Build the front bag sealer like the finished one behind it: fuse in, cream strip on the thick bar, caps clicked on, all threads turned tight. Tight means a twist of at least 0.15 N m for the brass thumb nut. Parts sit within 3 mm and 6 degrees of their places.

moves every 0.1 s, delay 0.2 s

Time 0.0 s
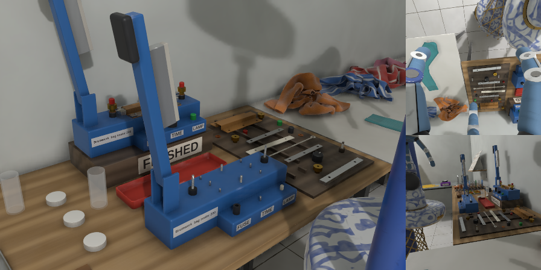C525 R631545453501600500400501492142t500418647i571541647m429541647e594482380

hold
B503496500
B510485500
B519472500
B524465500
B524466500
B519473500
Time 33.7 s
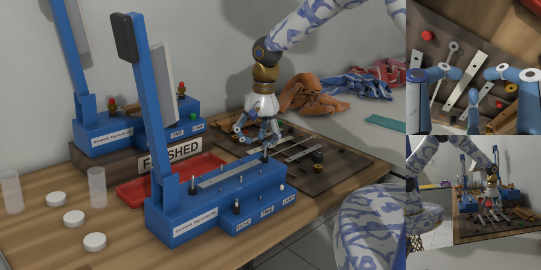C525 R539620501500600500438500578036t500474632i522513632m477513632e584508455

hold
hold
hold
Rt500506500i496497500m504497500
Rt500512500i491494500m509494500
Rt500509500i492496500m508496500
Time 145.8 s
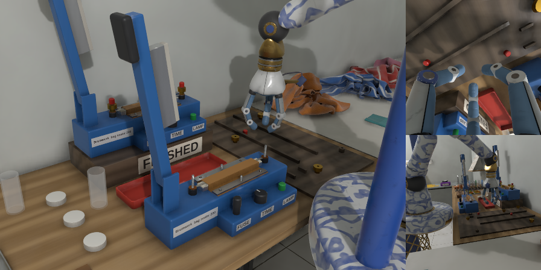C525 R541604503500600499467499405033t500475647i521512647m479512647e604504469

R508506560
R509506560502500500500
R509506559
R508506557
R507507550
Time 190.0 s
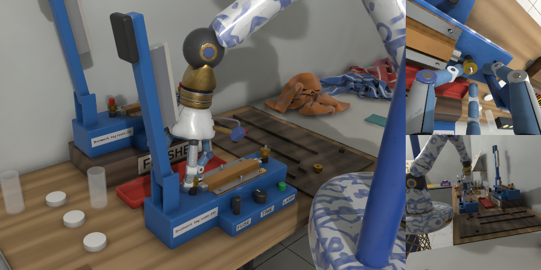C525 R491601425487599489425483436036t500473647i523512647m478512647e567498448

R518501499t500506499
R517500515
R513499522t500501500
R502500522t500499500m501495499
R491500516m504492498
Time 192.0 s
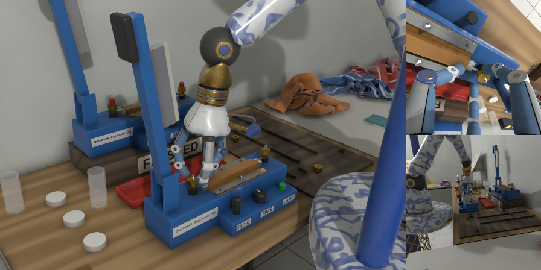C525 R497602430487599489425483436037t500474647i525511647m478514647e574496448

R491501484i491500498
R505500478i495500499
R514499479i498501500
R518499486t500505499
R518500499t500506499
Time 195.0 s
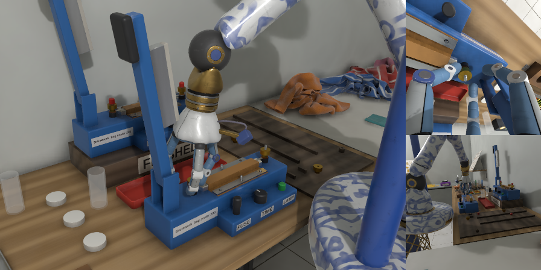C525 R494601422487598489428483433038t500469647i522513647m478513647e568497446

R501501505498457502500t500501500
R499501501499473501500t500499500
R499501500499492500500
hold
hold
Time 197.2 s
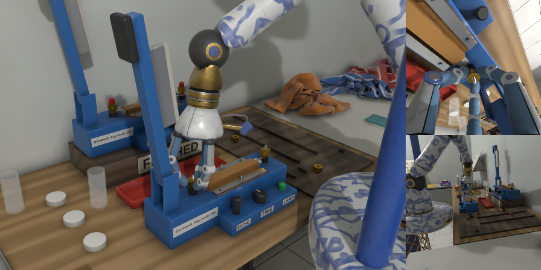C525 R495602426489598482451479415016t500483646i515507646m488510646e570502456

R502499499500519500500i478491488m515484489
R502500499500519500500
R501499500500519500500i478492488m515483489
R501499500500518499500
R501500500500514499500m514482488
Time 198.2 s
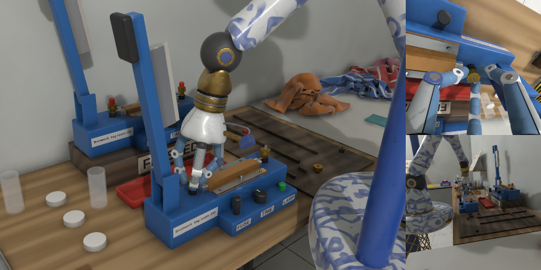C525 R496602426482598491413480454016t500483646i515506646m489511646e572494443

R501499500500507500500
R501500500500507500500i477494487m513479487
R501500500500506500500
R501499500500506500500i476495487m512478487
R500500500500500500500
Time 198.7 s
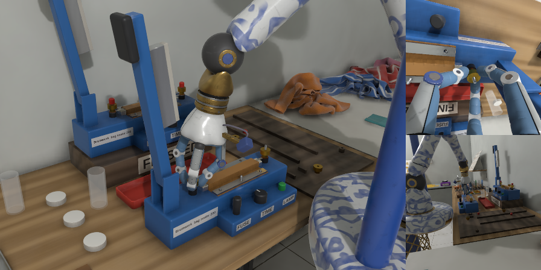C525 R496602426481598493409480465016t500483646i515506646m489510646e572493440

hold
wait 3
Rt501514493i481492489m514482488
Rt500506497i491497496m506493496
Rt500499500i500500501m499500500
R501499500t500499500i501501500m499500500
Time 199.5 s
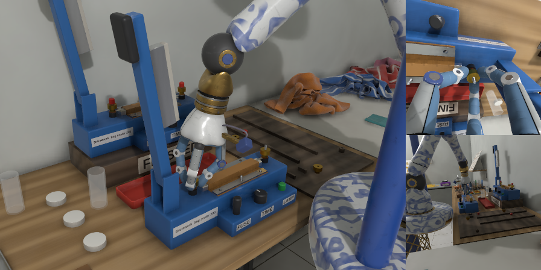C525 R495602426481598493408480465016t500483646i514508646m488509646e572492440

Rt500498500m498500500
Rt500498500i501501499m498500500
Rt500497500i502502500m497500500
Rt500499500i502502500
Ri501501500
Ri501501500m497500500
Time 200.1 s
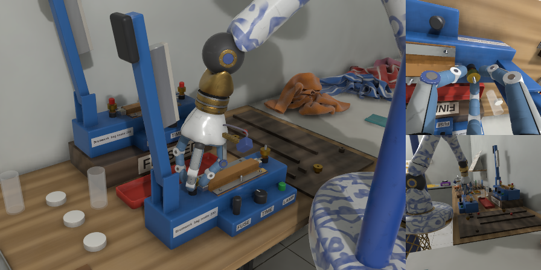C525 R496602426481598493408480466024t500479646i517510647m484511647e572492440

Ri501501500
R500497500500491500500t500499500
R501493501499480501500
R500487501499471501500
R500480501499464500500
R503477504500472500500
R509478510
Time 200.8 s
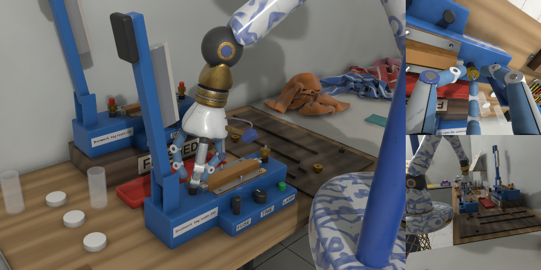C525 R496599426483598488421479442027t500478646i518511647m481511647e574494445

R522484520500501499500
R534495534500507497500
R542501542501510496500
R544501543502511496500
R545501543502512496500
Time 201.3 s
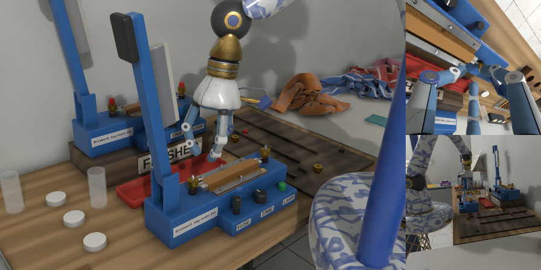C525 R505590435487598485433480428027t500478646i519511647m481511647e585491448

R545502544502513496500
R544502544503514496500
R545502544504514495500
R543509542503513495500
R541520540503512496500
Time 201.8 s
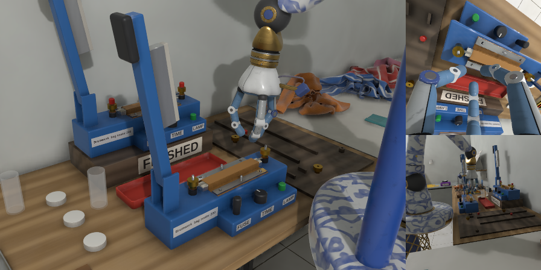C525 R530591460491599491417487445027t500478646i519511647m481511647e600486440

R532533531503510497500
R520543519503509497500
R510542509
R503532503502502499500
R500518500
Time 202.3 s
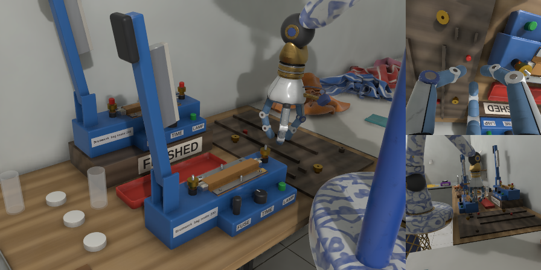C525 R548605479495600497407495463027t500478646i519511647m481511647e603489448

R500506500
R500501500
hold
Ri499499500m501499500
R499506500500500499500t500502500i497498499m503498499
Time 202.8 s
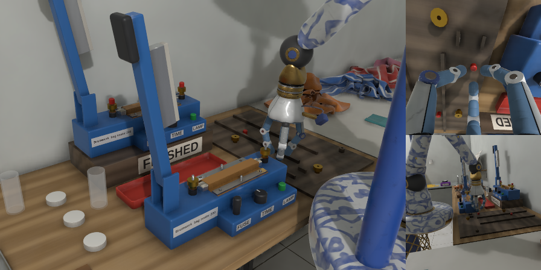C525 R549614480496600499407496465027t500478646i519511647m481511647e600493454

R498515500t500500501i500499500m501499500
R498519501t500502499i497498498m504497498
R499516501t500501500i501500500m499500500e496509513
R500510500
hold
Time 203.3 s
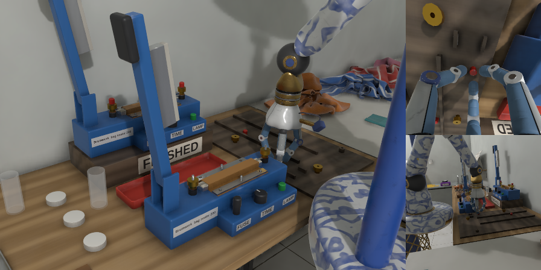C525 R548620480497600499407497465024t500479646i517510646m483510646e598495458

Rt500499501
hold
Rt500500501m501500500
Rt500504500i497498500m504498500
Rt500505500
Rt500505500i496498500m504498500
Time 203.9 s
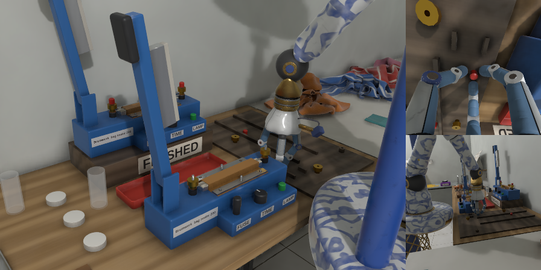C525 R549622481497600499407497465024t500480647i518510646m483510646e597497460

Rt500505500i496498500m504498500
Rt500505500i496498500m504498500
Rt500505500i496498500m504498500
Rt500501499i499499499m501499499
Rt500503498i495497497m505496497
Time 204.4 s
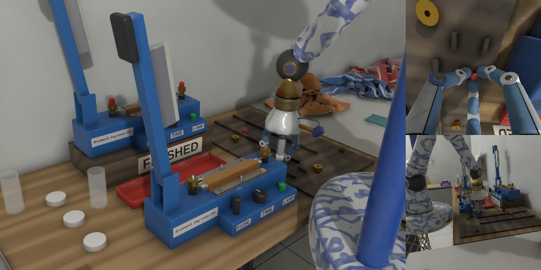C525 R549622481497600499407497465011t500488647i513507647m488507647e597497460

Rt500507496i491495494m509494494
Rt500508496i490494494m511494494
R500491500
R500478500
R497464497500499500500
R493454494499497501500
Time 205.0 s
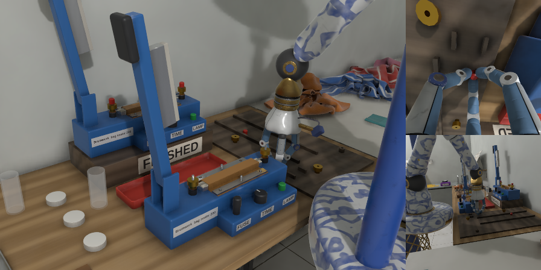C525 R548621481497600499406497465009t500488646i512506645m489506646e598496459

R486453486499495501500
R477458477499494501500
R468469469498493502500
R463481464498493502500
R461489462498492502500
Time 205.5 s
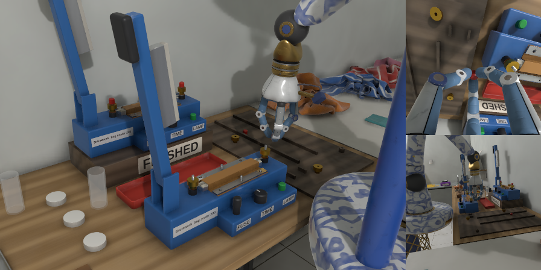C525 R542598474496600498409496459009t500488646i512506645m489506646e601487442

R459495459497492502500
R459497459498492503500
R459498460498492503500
R460498460498492503500
R460498460498493502500
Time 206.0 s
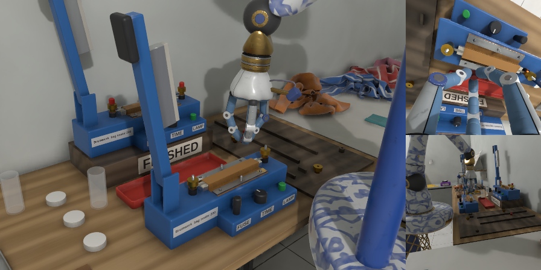C525 R521592452493600495416491446009t500488646i512506645m489506646e593487441

R462498462499494502500
R465498465499495502500
R474502474
R485509485500499501500
R494508494
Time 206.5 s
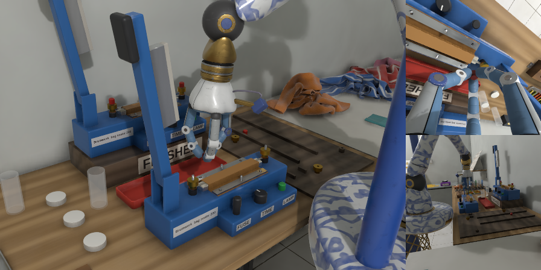C525 R500590430491599492424488436009t500488646i512506645m489506646e578492445

hold
hold
R500500501500500501500
hold
hold
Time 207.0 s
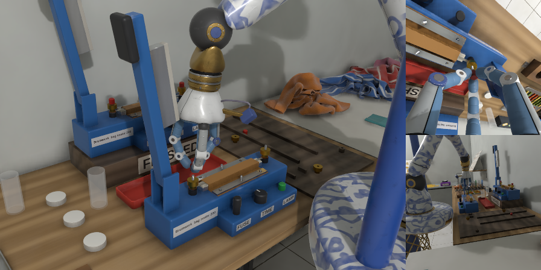C525 R496593426490599491425487436009t500488646i512506645m489506646e573494445

R500502500
R500504500
R500505501
R501505501
R500505500
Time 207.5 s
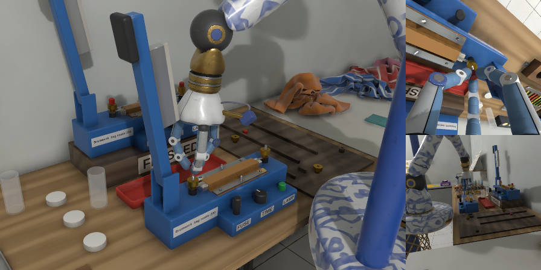C525 R496594426490599491425487436009t500488646i512506645m489506646e573494445

R500505500
R500505500499500500500
R501505500
R500504500
R500502500
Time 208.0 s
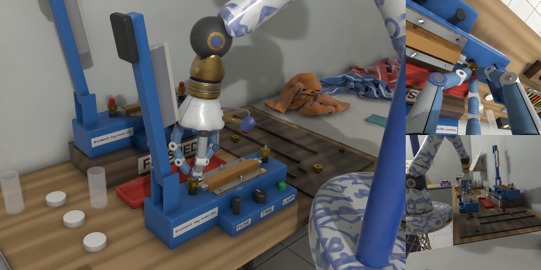C525 R496597426490599491425486436009t500488646i512506645m489506646e572495446

hold
hold
Rt500505497i493497497m506496496
Rt500501499i498499499m502499499
Rt500499500i501500500m499500500
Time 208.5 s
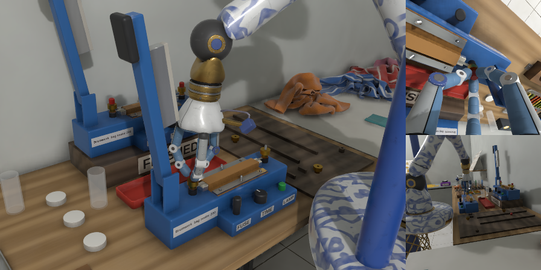C525 R496598426490599491425486436009t500489646i512506645m489507646e571496447

Rt500498500i501500500m499501500
Rt500498500i501500500m498501500
Rt500498500i502501500m498501500
Rt500498500
R500499500
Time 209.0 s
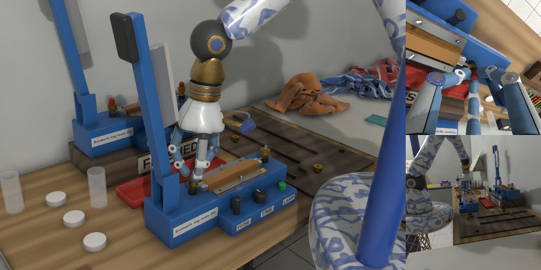C525 R496598426490599491425486436013t500487646i514507646m488508646e571496447

Rt500498500m499500500
Rt500498501m499500500
R500498500t500498501m498500501
R500492500
R500488499m499501500
